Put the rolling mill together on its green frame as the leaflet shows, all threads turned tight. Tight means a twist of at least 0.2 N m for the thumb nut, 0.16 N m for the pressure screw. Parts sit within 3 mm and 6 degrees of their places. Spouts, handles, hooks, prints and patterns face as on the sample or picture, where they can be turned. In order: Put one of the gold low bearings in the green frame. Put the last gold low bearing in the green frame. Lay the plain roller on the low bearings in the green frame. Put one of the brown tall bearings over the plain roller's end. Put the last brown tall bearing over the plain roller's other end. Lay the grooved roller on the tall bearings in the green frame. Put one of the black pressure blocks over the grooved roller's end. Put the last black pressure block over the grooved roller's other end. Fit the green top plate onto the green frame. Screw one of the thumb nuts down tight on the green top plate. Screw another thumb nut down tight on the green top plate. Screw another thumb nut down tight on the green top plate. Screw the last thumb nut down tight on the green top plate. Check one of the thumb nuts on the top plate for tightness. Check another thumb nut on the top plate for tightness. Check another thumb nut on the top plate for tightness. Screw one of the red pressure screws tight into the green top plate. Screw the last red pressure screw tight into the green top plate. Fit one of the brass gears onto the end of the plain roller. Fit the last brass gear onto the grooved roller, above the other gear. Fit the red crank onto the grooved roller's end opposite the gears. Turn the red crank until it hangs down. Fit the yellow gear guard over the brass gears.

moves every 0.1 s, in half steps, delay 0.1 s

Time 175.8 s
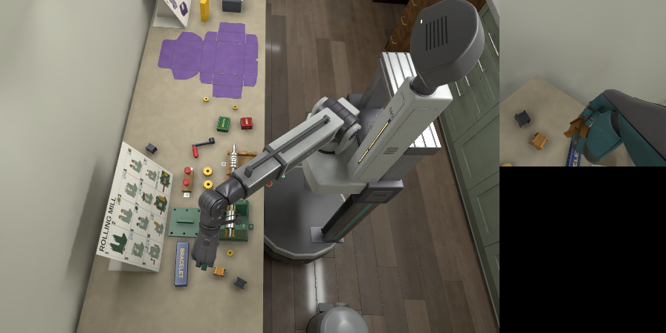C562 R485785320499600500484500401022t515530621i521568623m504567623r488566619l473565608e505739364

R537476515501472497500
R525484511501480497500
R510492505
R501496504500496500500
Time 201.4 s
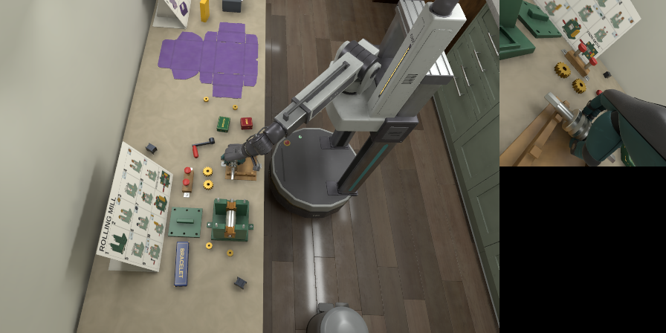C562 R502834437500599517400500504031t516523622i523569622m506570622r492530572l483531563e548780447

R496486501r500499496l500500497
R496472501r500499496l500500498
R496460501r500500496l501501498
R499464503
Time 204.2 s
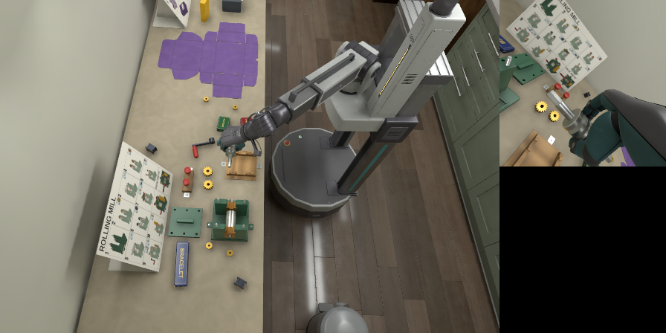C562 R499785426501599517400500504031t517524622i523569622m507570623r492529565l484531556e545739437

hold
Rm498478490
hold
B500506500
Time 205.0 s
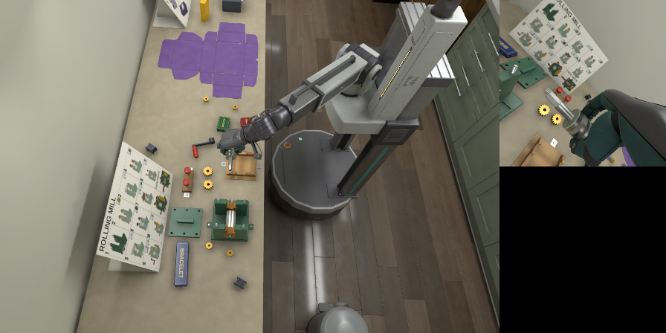C562 R499784420501599517400500504031t515524622i524569623m508570623r492529565l484531556e545738431

B498550500
B498553500
Rt504537483m498477490 B498553500
B497550500
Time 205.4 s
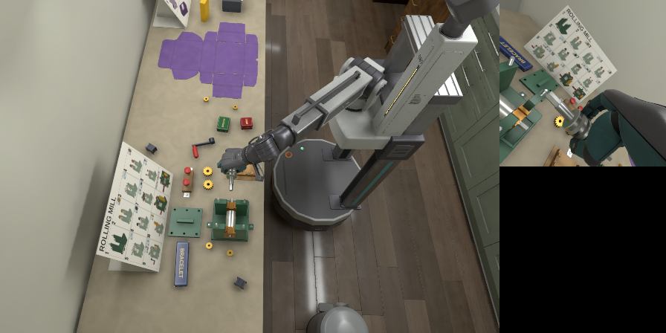C562 R500785399501599517400500504031t515524622i524569623m508570623r492529565l484531556e546739410

B497544499
B498536499
B499527500
B499515500
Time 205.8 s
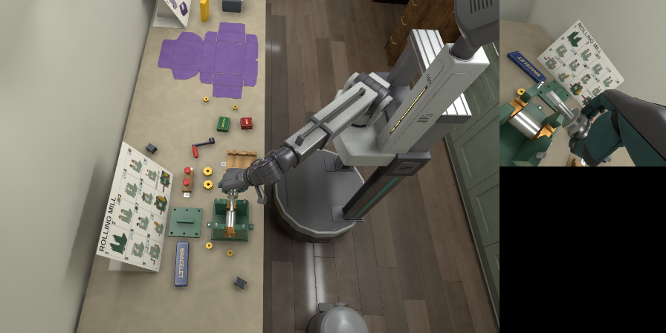C562 R502785380500599517400500504031t517524622i524569623m508570623r492529565l484531556e547739392

hold
hold
hold
hold
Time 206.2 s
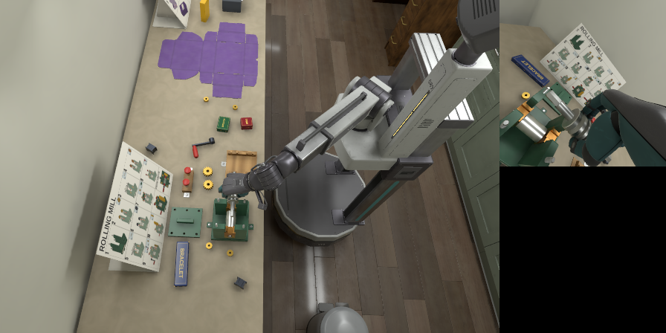C562 R502784377501599517400500504031t517524622i524569623m508570623r492529565l484531556e548738388

hold
hold
hold
R497500490
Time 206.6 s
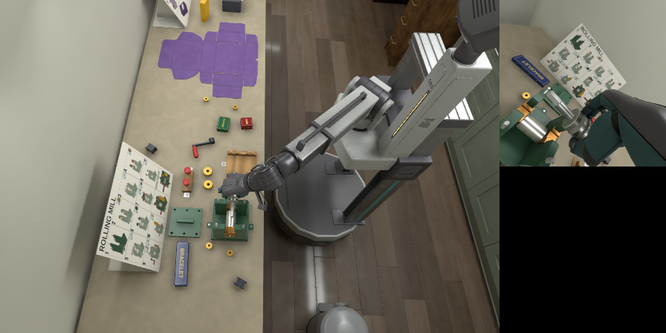C562 R502785376501599517400500504031t517524622i524569623m508570623r492529565l484531556e547739388

R494506475m497477489
R490516457
R488524449
R490524457
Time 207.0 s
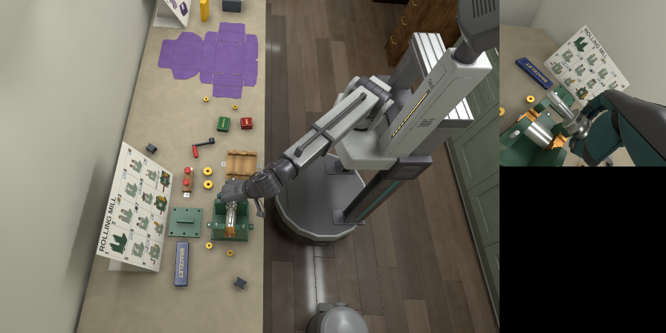C562 R500788370501599517400500504031t517524622i524570623m506570622r492529565l484531556e546741383

R494518475
R497508490
hold
R499494503
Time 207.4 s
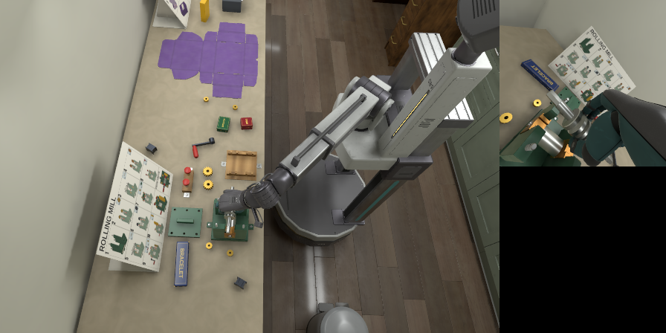C562 R499792364501599517400500504031t517524622i524570623m506570622r492529565l484531556e544745377

hold
hold
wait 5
R503492501504496499500t501538483i499486497
R504490501510492499500
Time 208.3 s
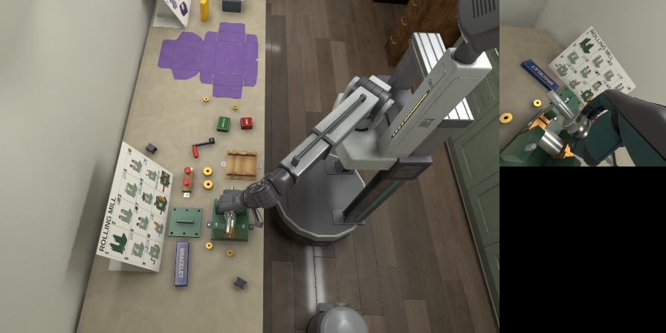C562 R499792364501599517400500504031t517524622i524570623m506570622r492529565l484531556e544745377

R504490499508494499500
hold
hold
R499496503
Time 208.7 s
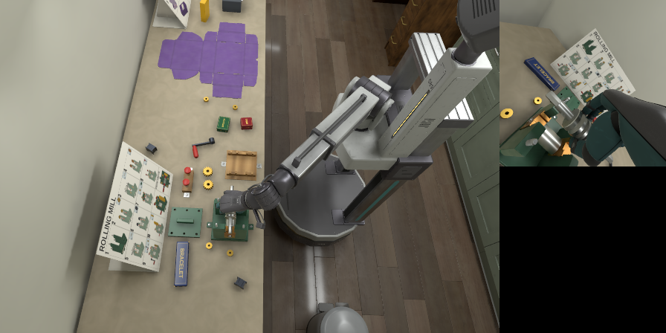C562 R500791364500598522400500501031t516524622i524569623m506570622r492529565l484531556e545744375

hold
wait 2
R501500502
R501508502
R499522503499502498500
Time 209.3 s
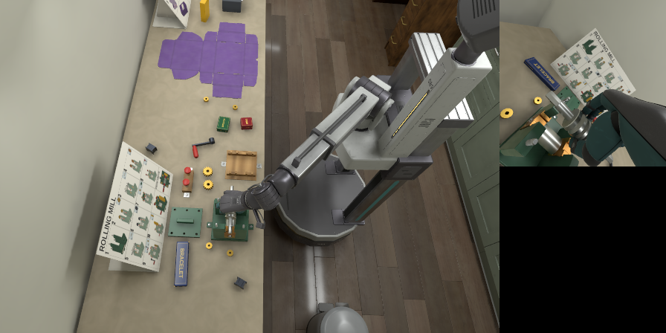C562 R500792364500598522400500501031t516524622i524569623m506570622r492529565l484531556e545745375

R498532501
R498542501500502500500
R499544503
R499542503
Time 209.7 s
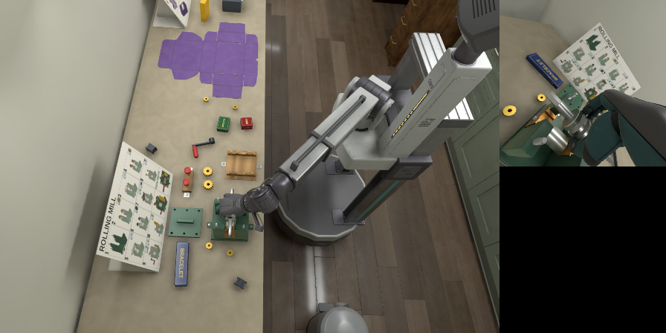C562 R500800364501598521400501502031t516524622i524569623m506570622r492529565l484531556e545751375

R501536502
R501528502
R499522503
R499516503
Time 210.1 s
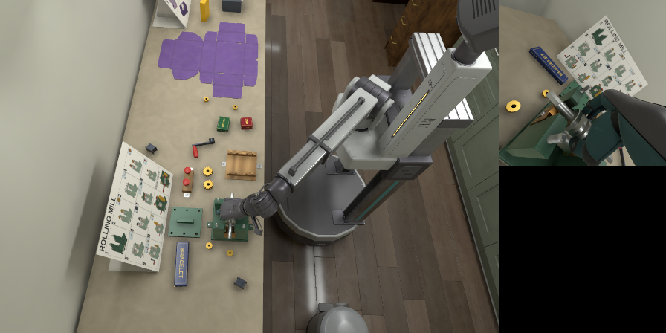C562 R500809364501598521400501502031t516524622i524569623m506570622r492529565l484531556e545759375

R498514501
R498508501
R499504503
hold
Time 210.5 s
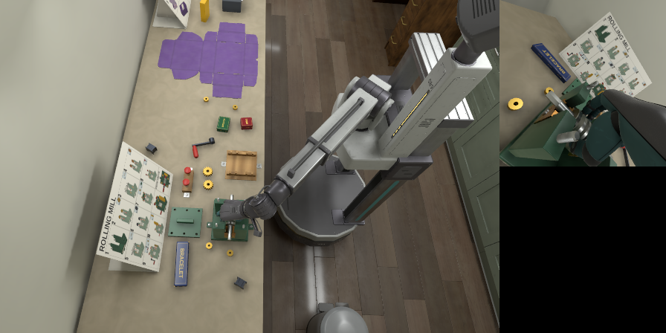C562 R500813364501598522400501502031t516524622i524569623m506570622r492529565l484531556e545762375

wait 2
R500498500t500520494i499493499m500488496r500500499
R500496500t500499500i500501500m500500501r500500499l499500500
Rm500501500r499500500l499500500
Rr499500500l501500500
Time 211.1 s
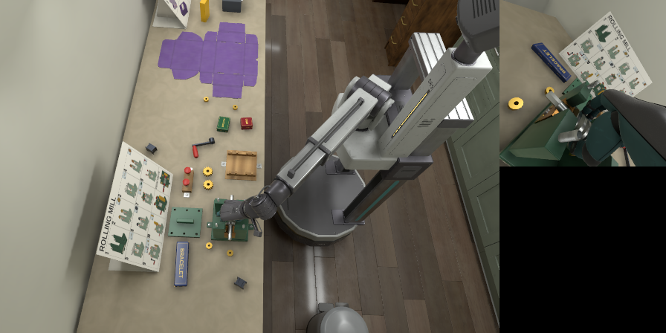C562 R500813364501598521400500502034t517522622i524571623m507571623r492529565l483531556e545763375

R499498503t500500499i500501500m500500499r501500500l501500500
Rm500501500r501500500
Rt500496500i500505500m500504500l500500501
R499498503t499492500i500508500m500509500r499500504l500500506
R499492503t499492500i500509500m500509500r499502509l500499508
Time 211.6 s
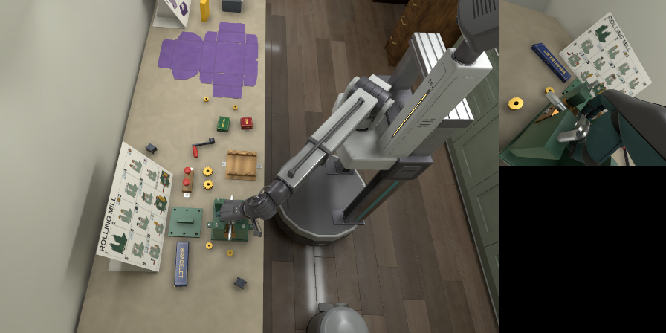C562 R500813364501598521400500502041t517519622i524575623m507575623r493529565l483531557e545763375

R499482503t499496500i500505500m500505500l499500506
R499460503t499500500i500501500m500501500r499502506l500500506
R496438501r499501505l499502507
R495420504
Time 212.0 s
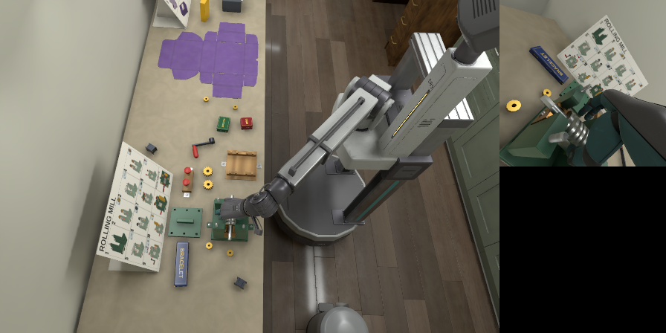C562 R500807364501598521400501502053t515514622i524581623m507581623r491531575l483531565e545759375

R492416509499496498500i500498500m500498500l500501504
R477424526497488499500t500503500i500496500m500495500
R460442545496480499500
R442468566493472498500t500503500
